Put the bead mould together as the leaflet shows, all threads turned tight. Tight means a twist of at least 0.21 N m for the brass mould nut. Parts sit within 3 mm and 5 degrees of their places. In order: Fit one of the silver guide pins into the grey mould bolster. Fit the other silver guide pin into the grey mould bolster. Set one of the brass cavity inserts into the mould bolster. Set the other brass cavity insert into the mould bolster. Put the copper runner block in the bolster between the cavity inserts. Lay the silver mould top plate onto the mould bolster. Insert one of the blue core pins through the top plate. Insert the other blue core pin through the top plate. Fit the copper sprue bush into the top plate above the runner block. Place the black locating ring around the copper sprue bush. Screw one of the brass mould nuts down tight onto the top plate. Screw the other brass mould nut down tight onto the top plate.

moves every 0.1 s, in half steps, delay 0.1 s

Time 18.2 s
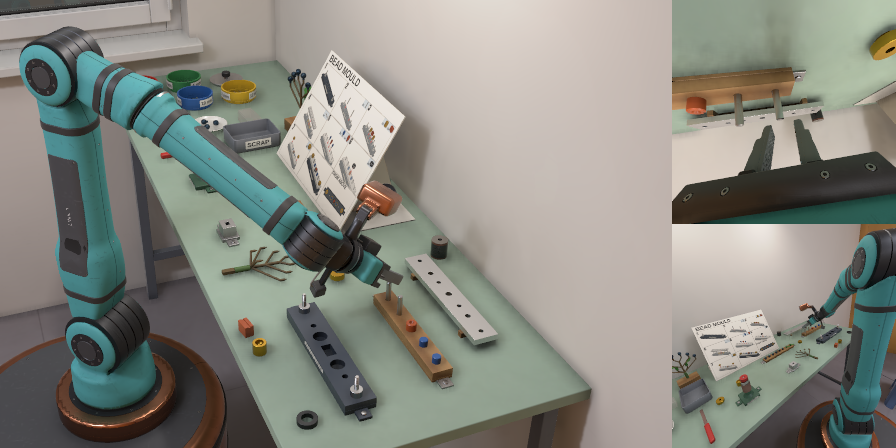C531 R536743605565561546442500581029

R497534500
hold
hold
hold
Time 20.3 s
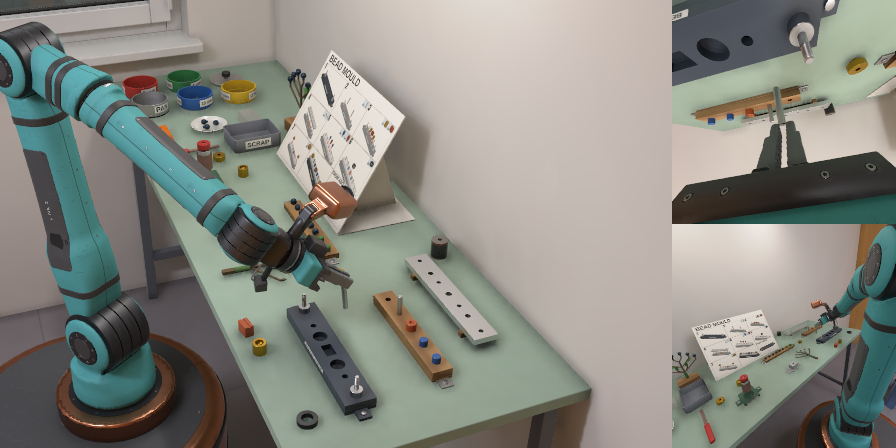C531 R509735588575561525469500595009

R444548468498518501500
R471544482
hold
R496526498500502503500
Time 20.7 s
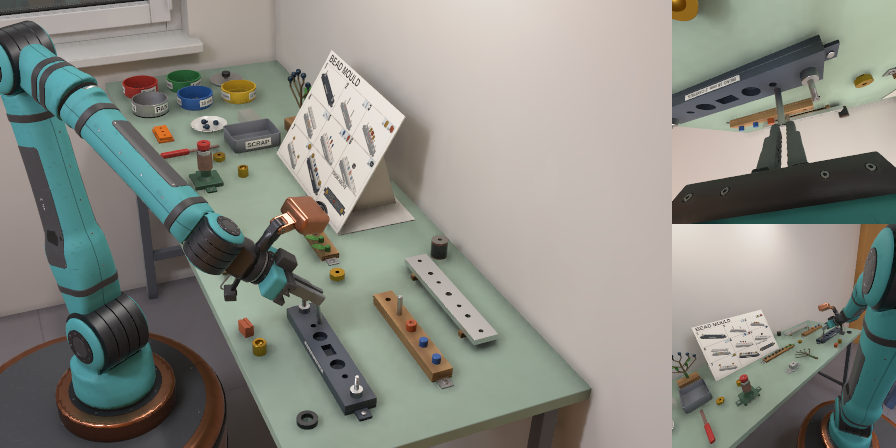C531 R500740583578560517478500598009

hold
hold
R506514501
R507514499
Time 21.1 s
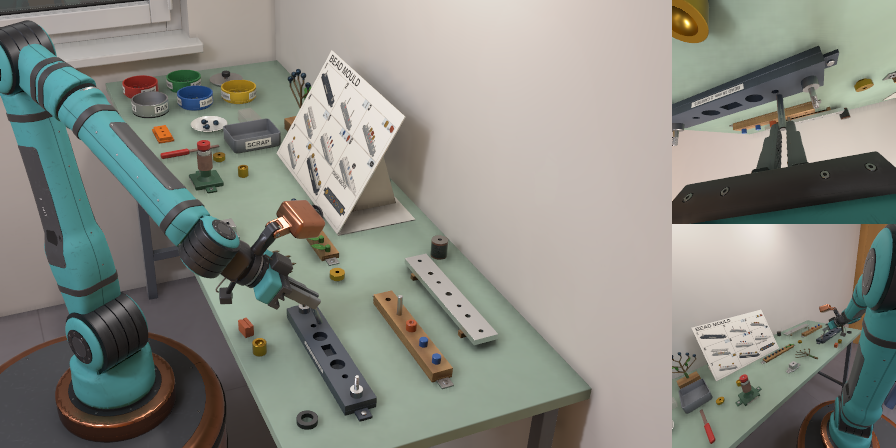C531 R499741582578560517479500598009

R512514499
R516514498
R516514498497500502500
hold
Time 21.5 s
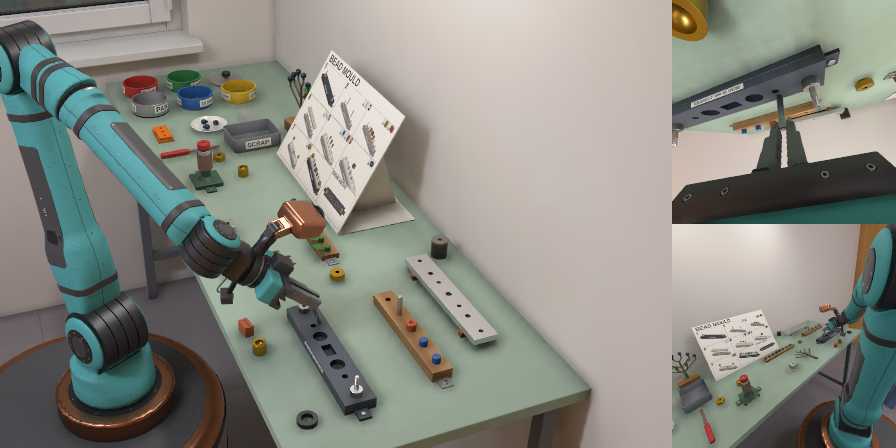C531 R500741582578560517479499598009

R509518498
R506522501
R506526501
R504526502
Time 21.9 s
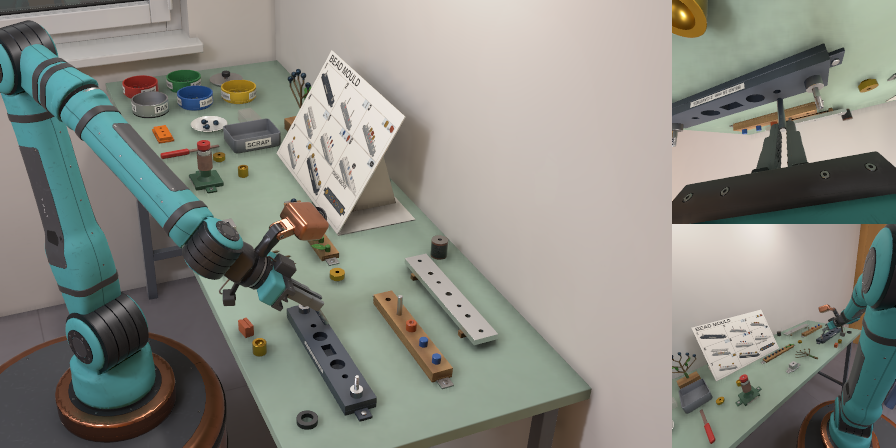C531 R500742582578561516479501598009

R503524500
R500520500
R497518500
R497516500
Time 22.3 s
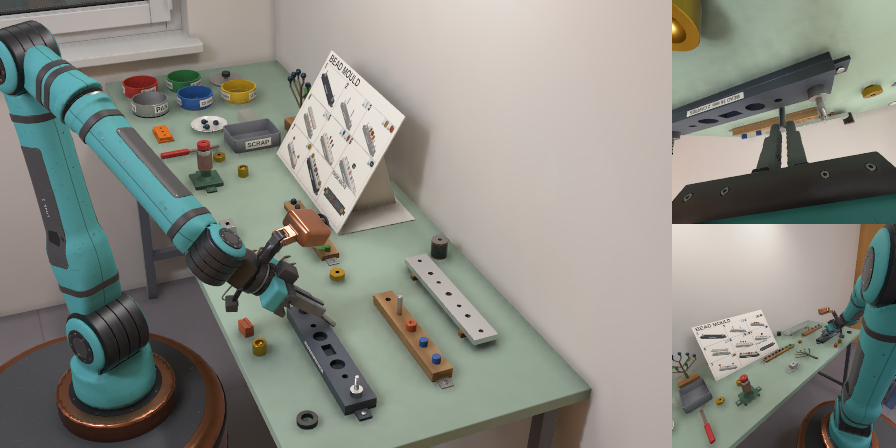C531 R501746582578561517479500598009

R497516500
R499516498
R499518498
R499516498
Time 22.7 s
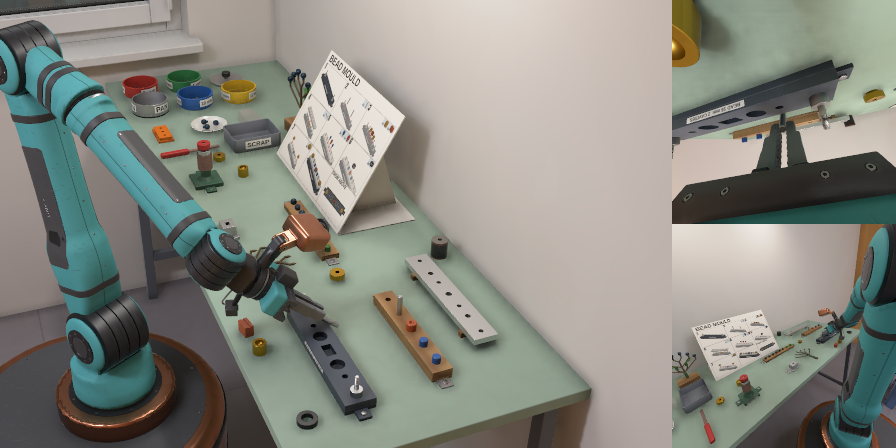C531 R501748582578561516479500598009

hold
hold
hold
hold
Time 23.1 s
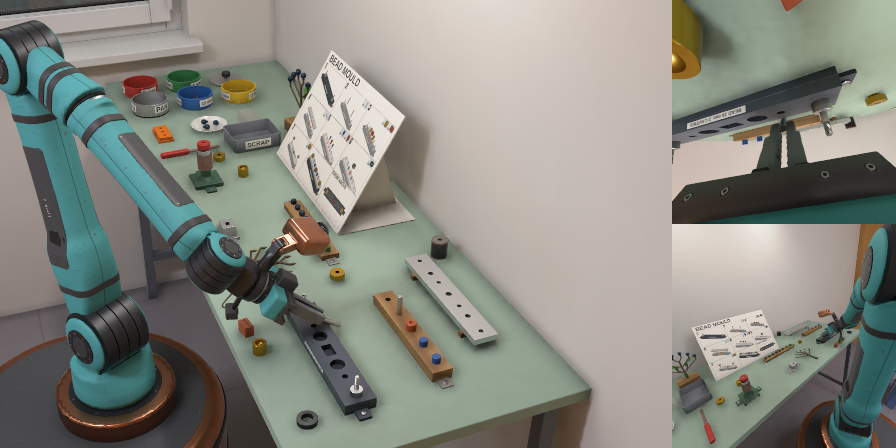C531 R501749582578561516479501598009

R498478501
R498456501499500506500
R498444501496500521500
R498446501492500539500
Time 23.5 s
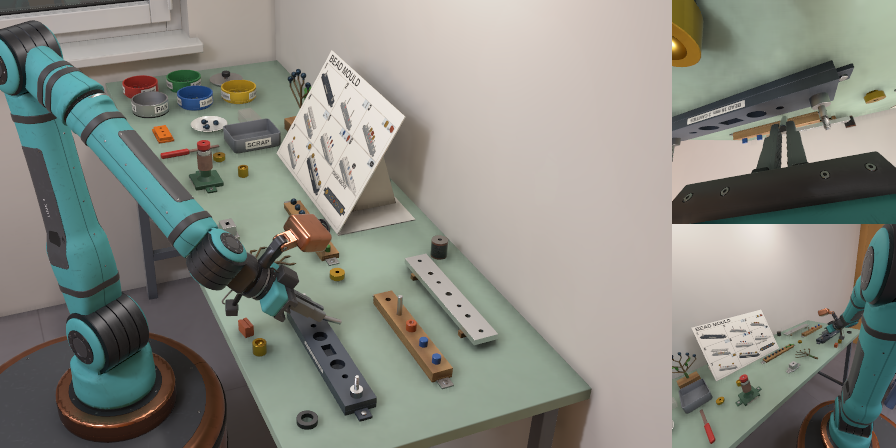C531 R501745582576563516479500598009

R497462500489500551500
R497476500487500561500
R493486498485500562500
R493490498485500565500
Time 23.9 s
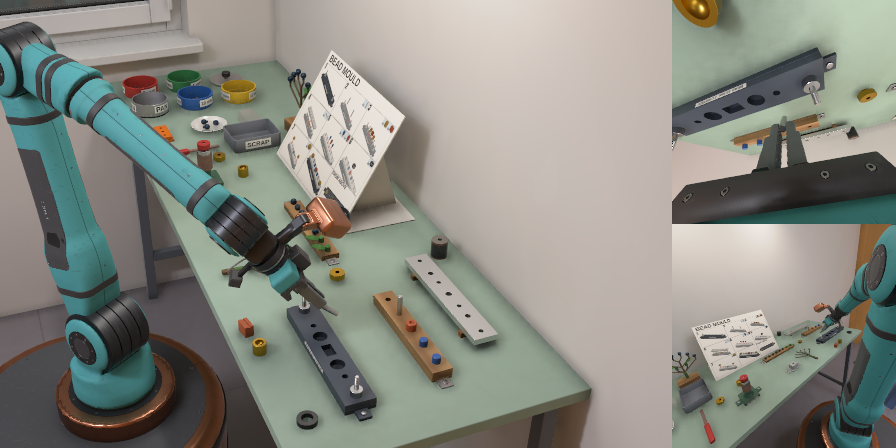C531 R501741583554583512478500598009

R492492496484502564500
R493494495485502565500
R492494496485502565500
R492492496485500565500
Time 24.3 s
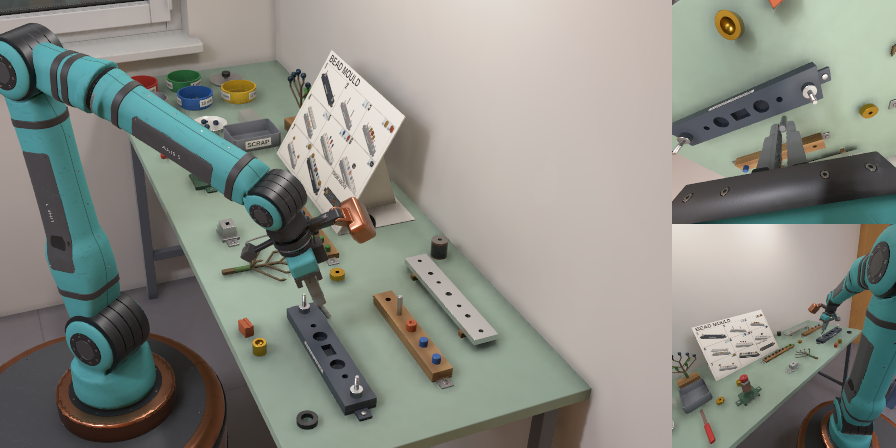C531 R500740582524597505479500598009

R490492497485500565500
R492492499485500562500
R493498501488500553500
R494504499491500540500
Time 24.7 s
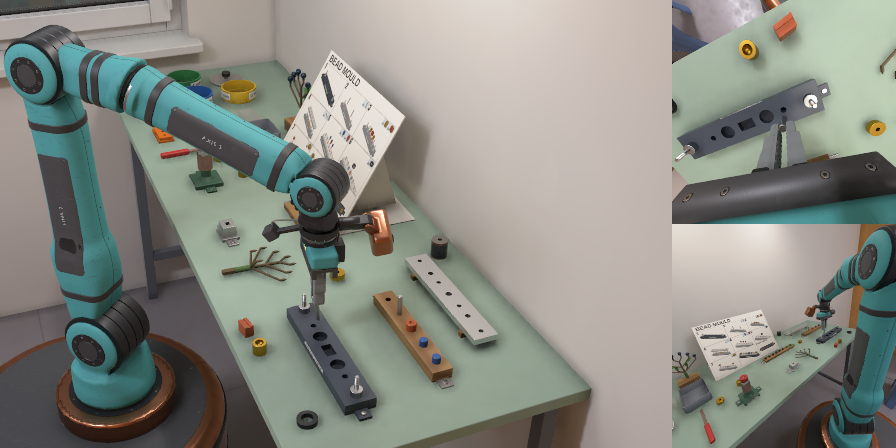C531 R499740582491600498479500598009

R496506501495500526500
hold
R497500502499500506500
hold
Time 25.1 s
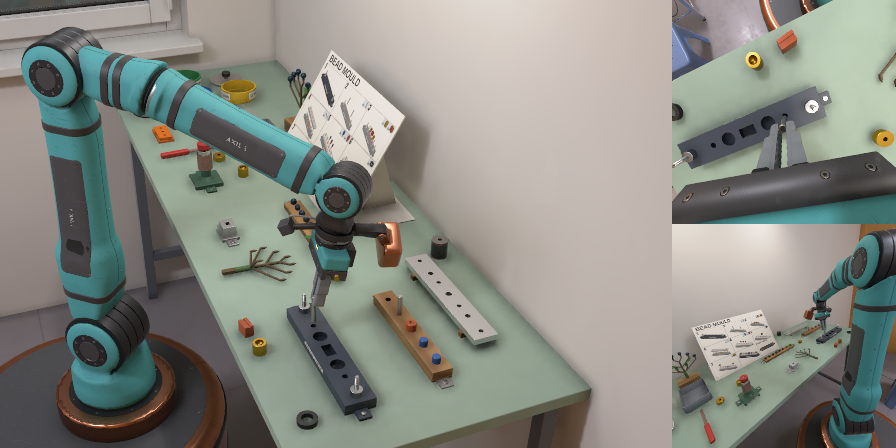C531 R499741582480598496479500598009

hold
R498500501
R497504500
R497508500
R497512500
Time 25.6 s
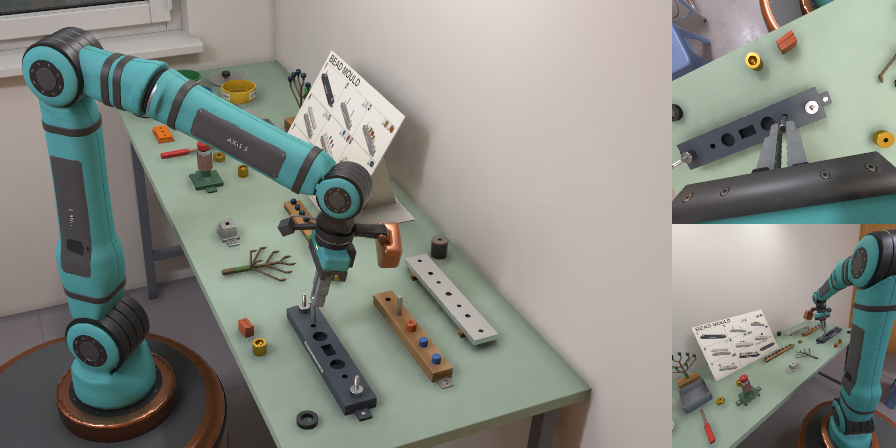C531 R499741582480598496479500598009

R498514501
R498514501
R498514501
R498512501
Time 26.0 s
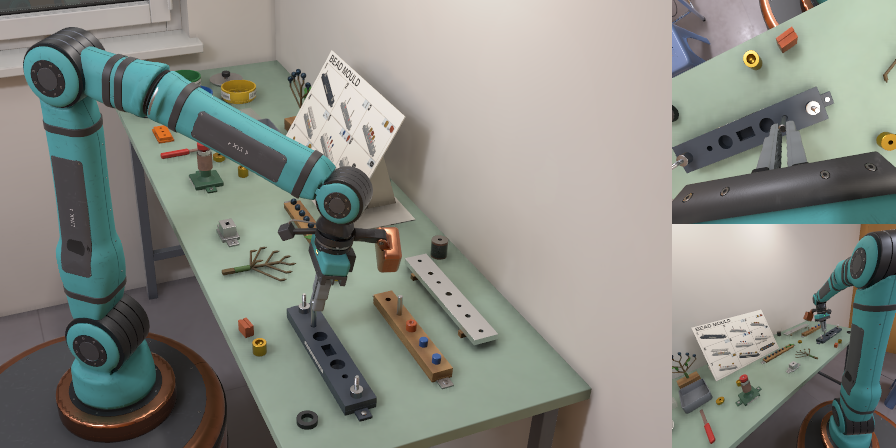C531 R499744582480598496479500598009

R498514501
R498514501
hold
hold
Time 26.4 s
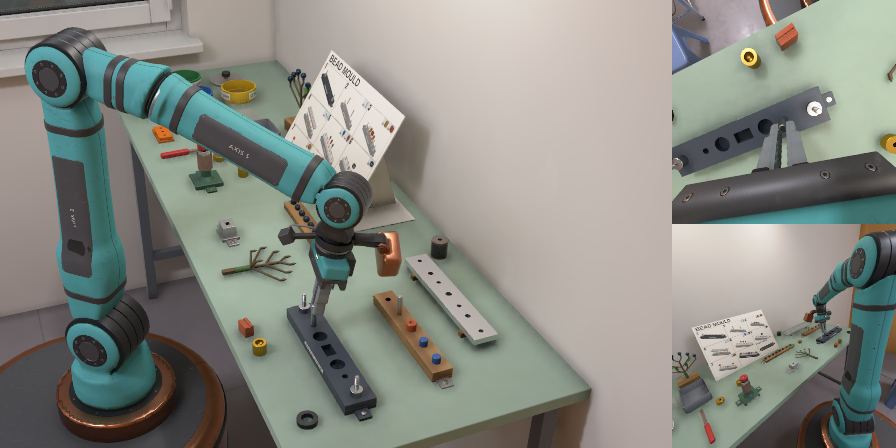C531 R499746582480598496479500598009

hold
R497500500500500500513
hold
hold
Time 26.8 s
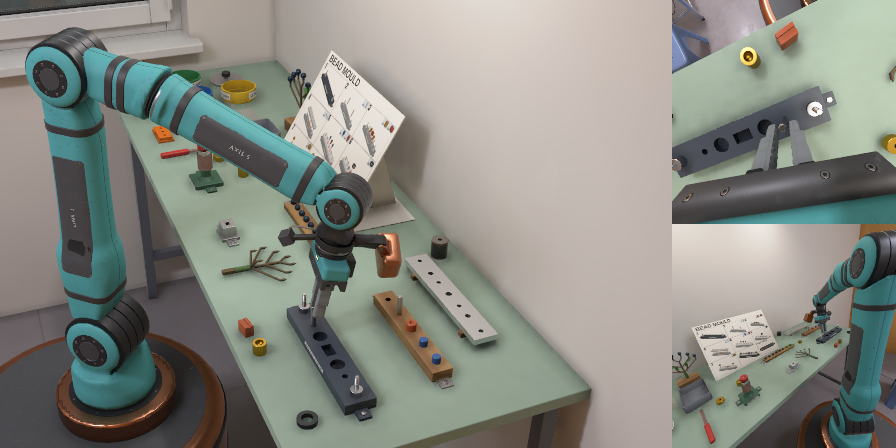C531 R499747582480598496479500598022

hold
R498496501
R502478503500500497500
R508452504501498492500
R532440508504490476500
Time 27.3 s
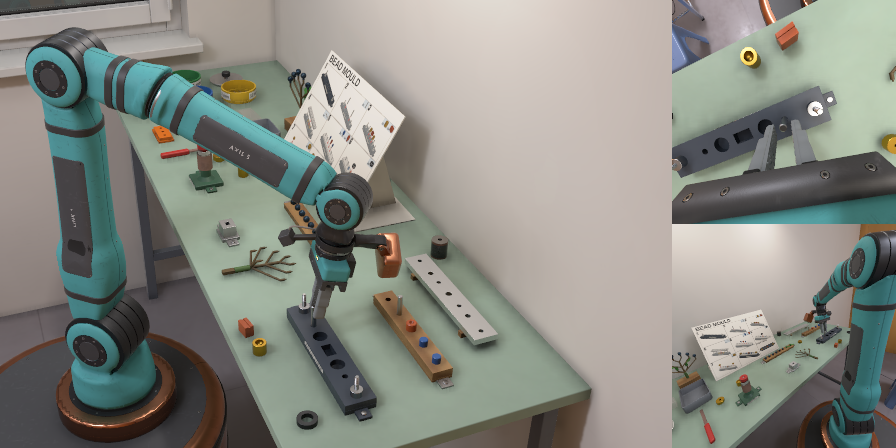C531 R499745582480598496479500598022

R557444514511484459500
R582462520517476441500
R593476524523474432507
R598486525525472427500
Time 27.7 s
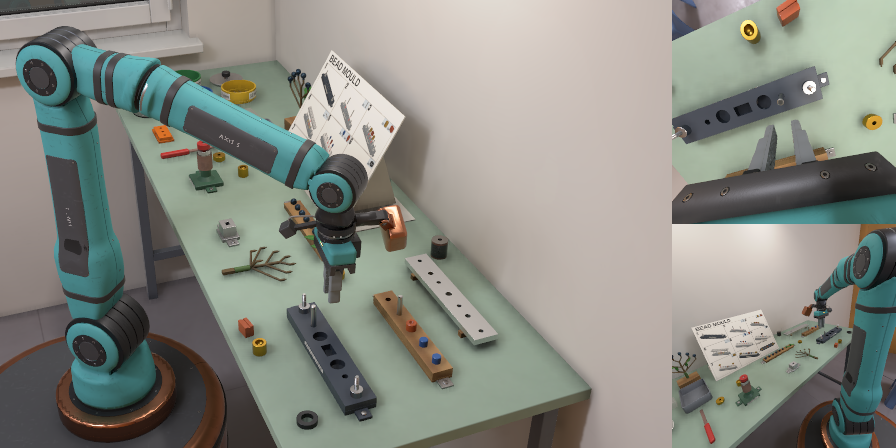C531 R509738584505600502469499595028

R598490525529472427500
R598494528532472427500
R598494528535472427500
R595498527536472429500
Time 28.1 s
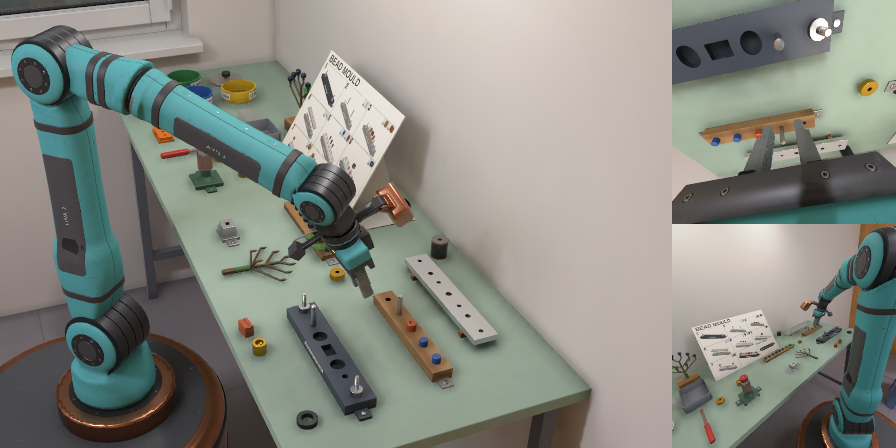C531 R524737589539590521454499589029

R594502526538474432500
R581520523534478440500
R566540517530482451500
R544558511521488466500
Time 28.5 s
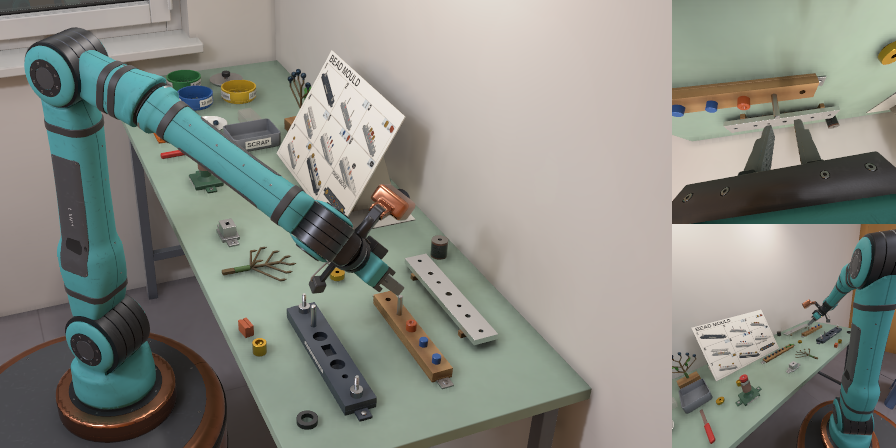C531 R537739592560568542443500582029

R522568506
R507556502
R500536503
hold
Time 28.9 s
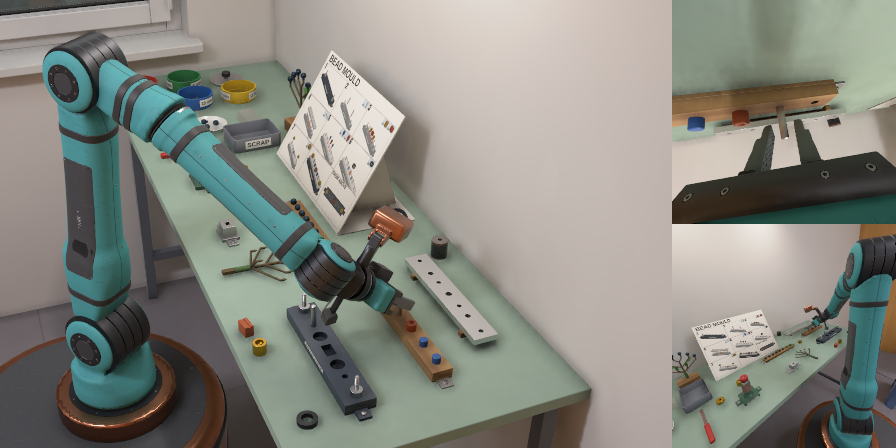C531 R540749593564560547441500580029

hold
hold
hold
R497498500500500500471
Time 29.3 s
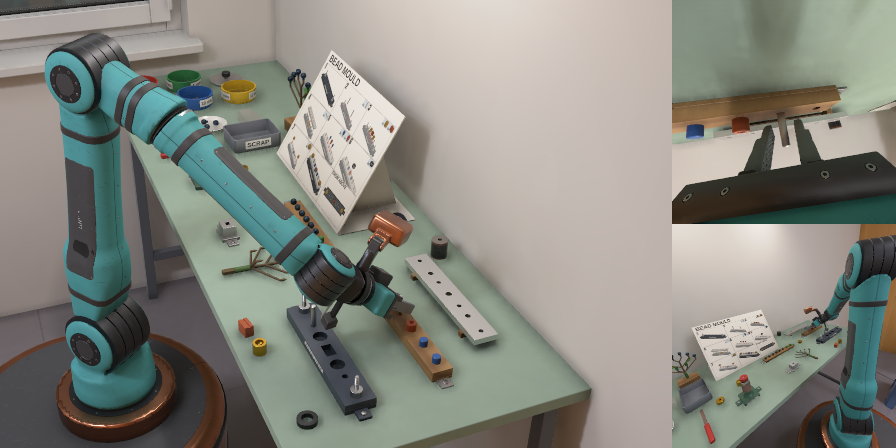C531 R540749593564560547441500581029

hold
hold
hold
R498496501
R498478501
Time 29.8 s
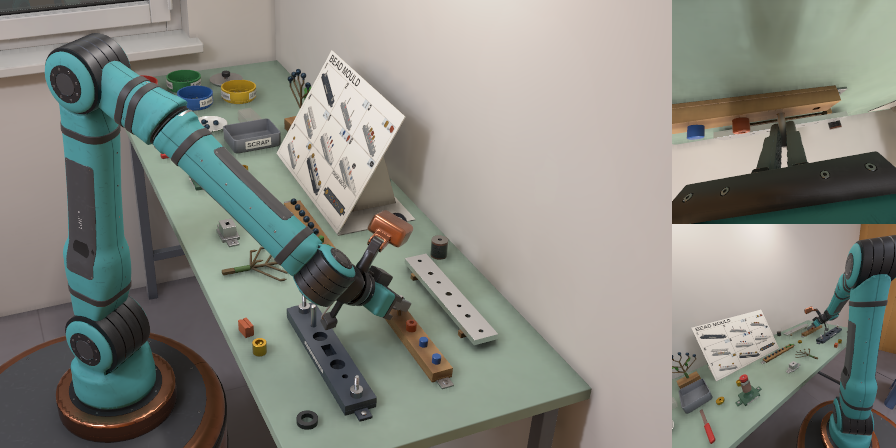C531 R540749593564560547441500580009

R497456500
R488436481500508500500
R473426455500518500500
R456438420498530501500
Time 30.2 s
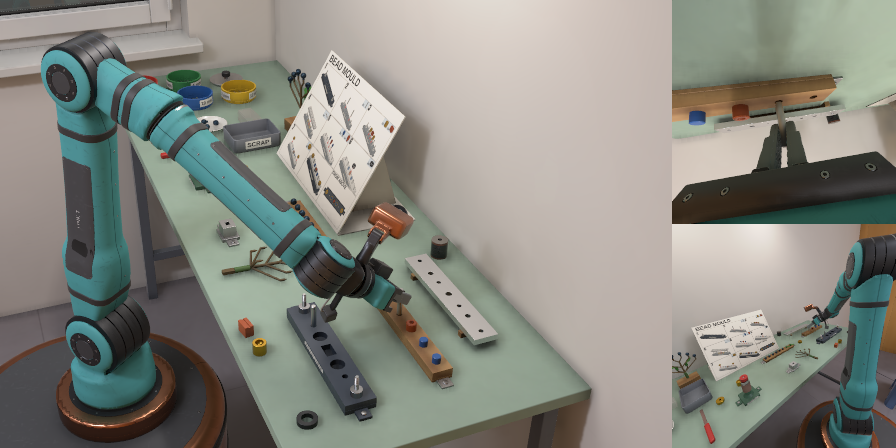C531 R539743591565560546443500582009

R440454394499540498500
R432474378499546498500
R425484368499550498500
R424490364500550500500
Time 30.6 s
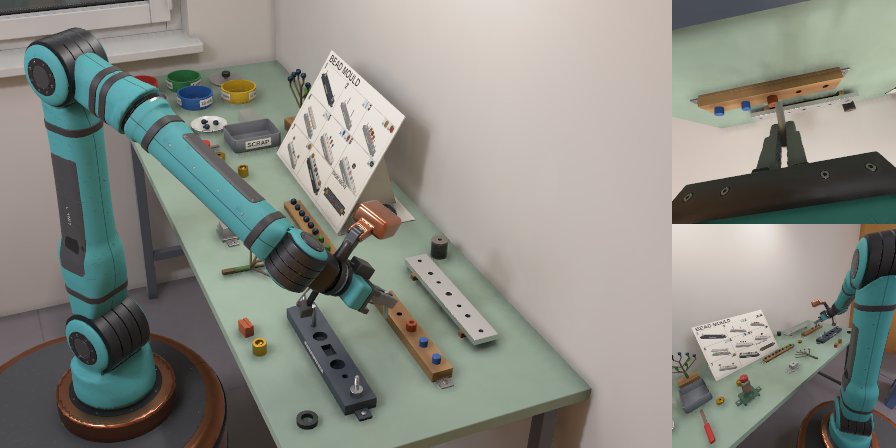C531 R530737574574560531461500592009

R421494364498552501500
R426504373498548501500
R432516383497544500500
R448532411497534500500
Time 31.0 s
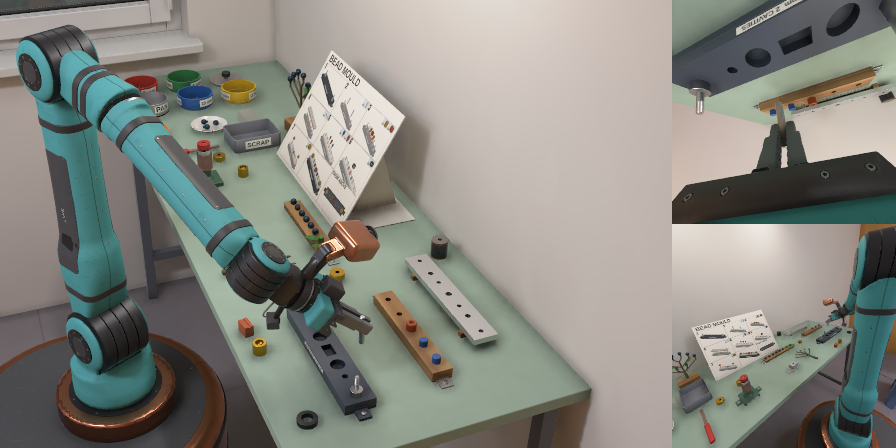C531 R519737554579560512485500599009

R463548440497524500500
R480544468
R489528486500506500500
hold
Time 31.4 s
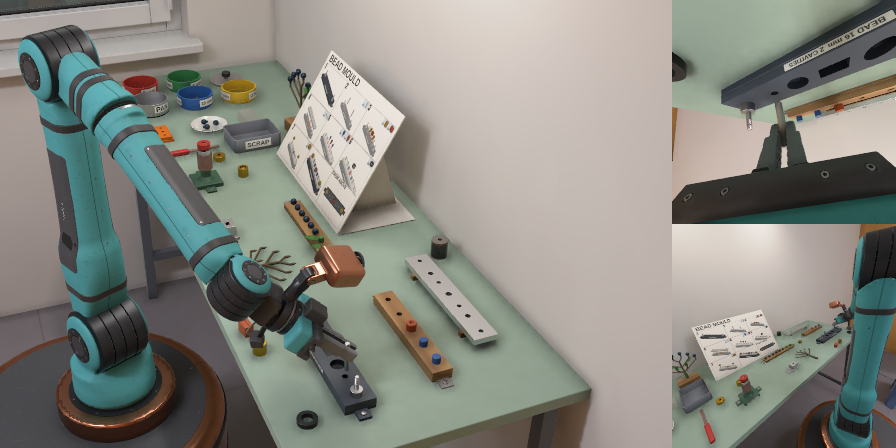C531 R515744547580560503496500600009

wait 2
R498498501
hold
R498500501
R498502501
R498506501
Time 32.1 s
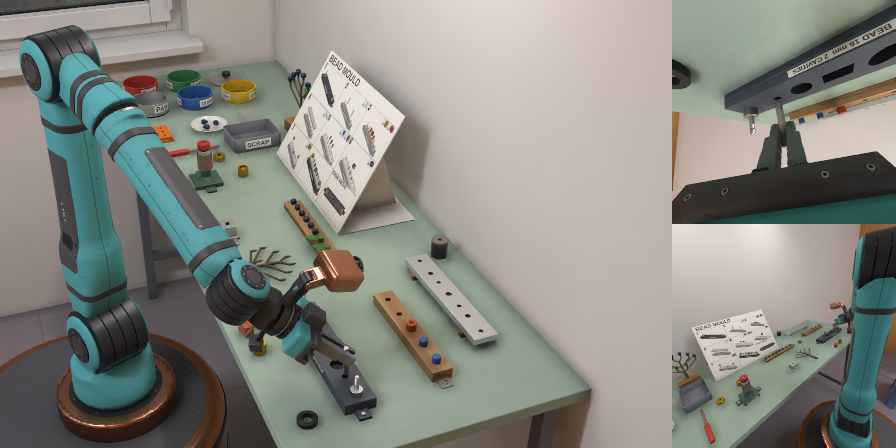C531 R515744546580560503496500600009

R498510501
R498512501
R498514501
R496514501
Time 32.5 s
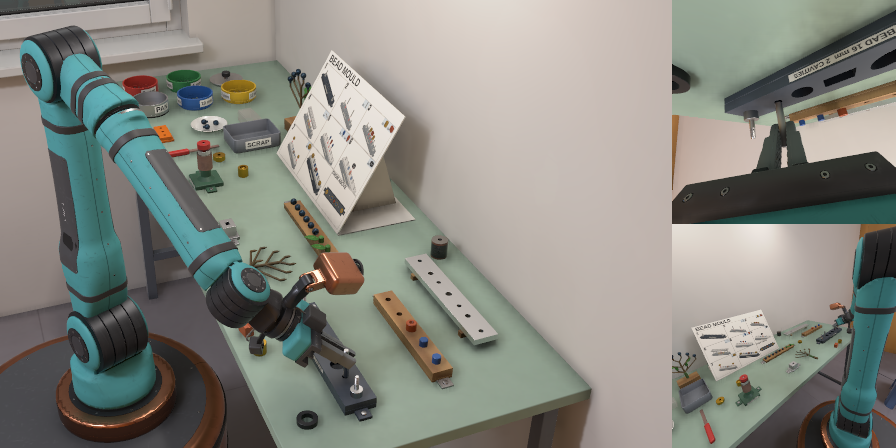C531 R515746546580560503496500600009

R498516501498500501500
R498514501
R498510501
hold
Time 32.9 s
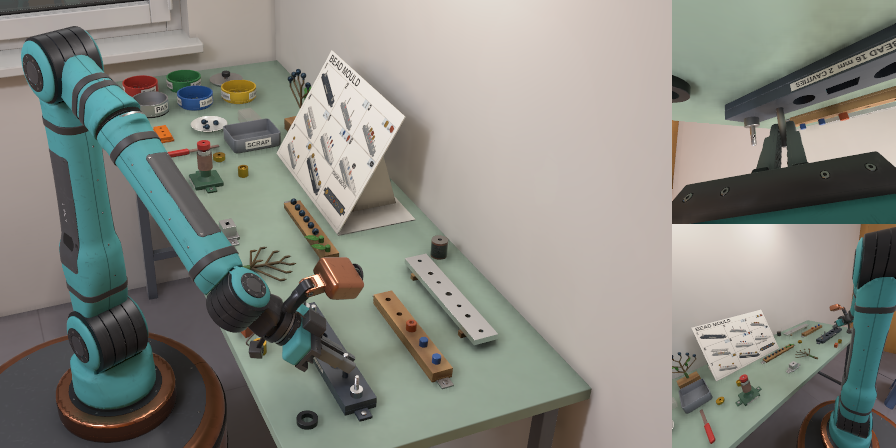C531 R515748547580560503496500600009

hold
hold
R498498501500500500500
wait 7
R498498501500500500513
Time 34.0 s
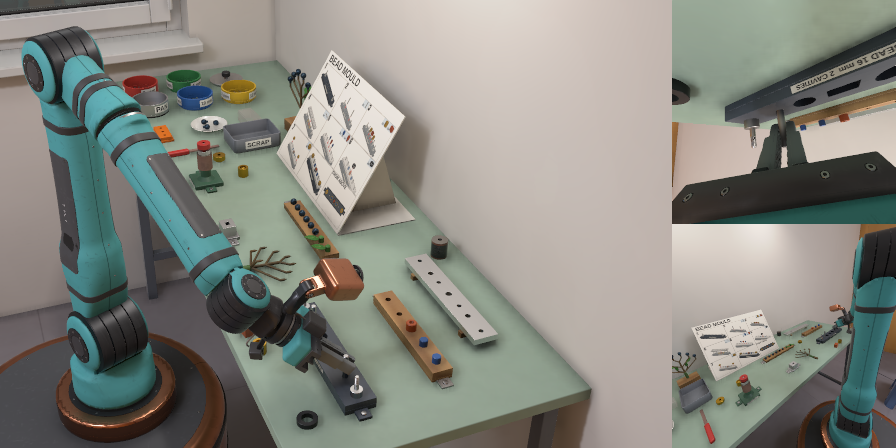C531 R515748547580560503496500600009

hold
hold
hold
R498492501
R497470500
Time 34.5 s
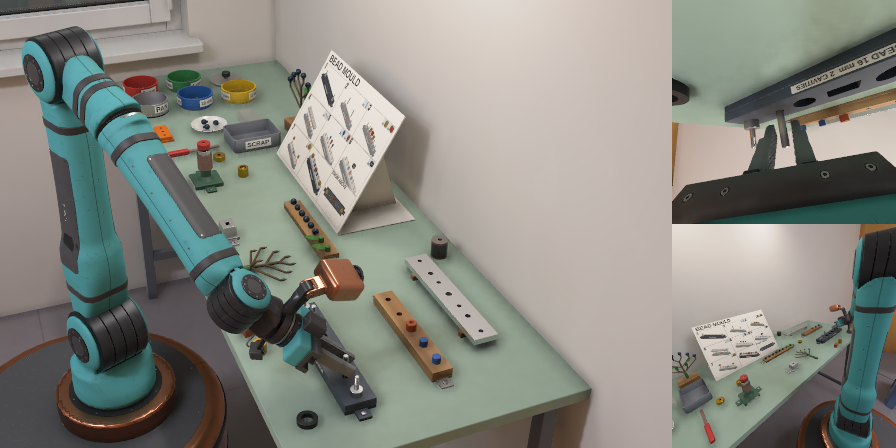C531 R515749547580560503496500600022

R497446505
R491426525500494500500
R483418554500486500500
R471434593500474500500
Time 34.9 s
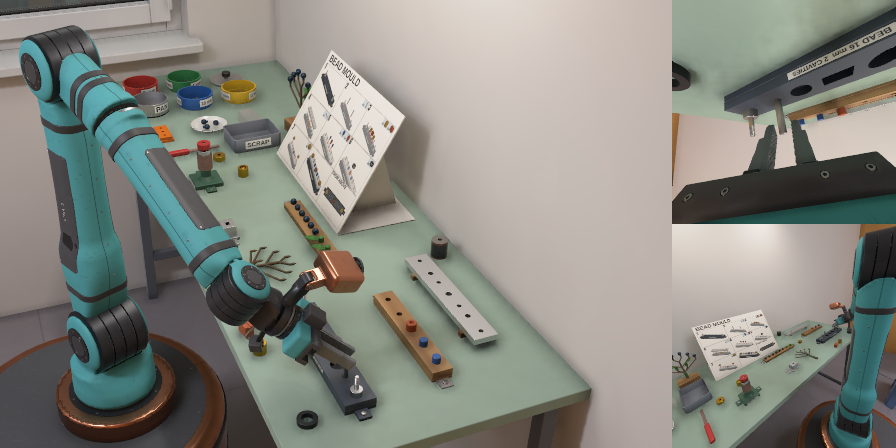C531 R514742548580560504495500600022

R460458630500464500522
R451482658501458502500
R446496672501454502500
R444502678501452502500
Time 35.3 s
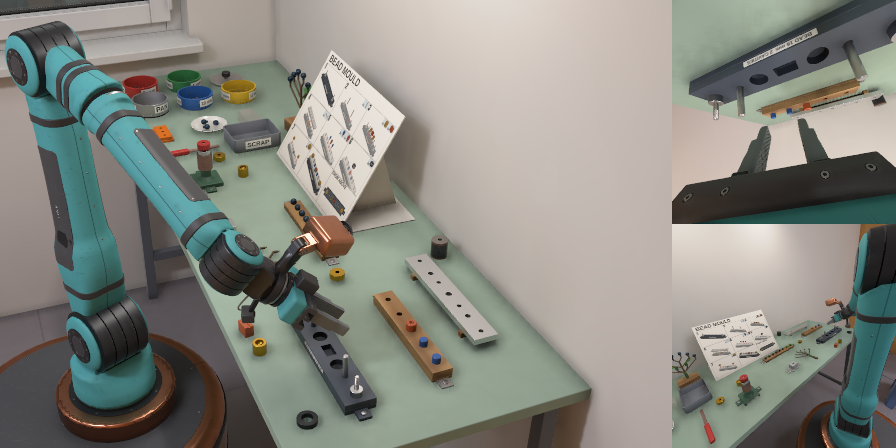C531 R509735566578561518478501597044

R442504680500450500500
R442506680502450499500
R441504678502450499500
R441506678503450500500
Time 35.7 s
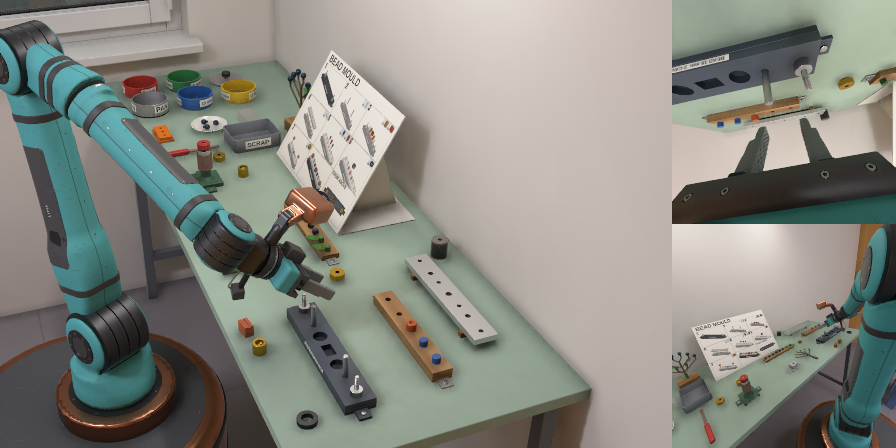C531 R501736593571561536454501589044

R440506676501450502500
R440504676501450502500
R439504675501450502500
R439504675503450500500
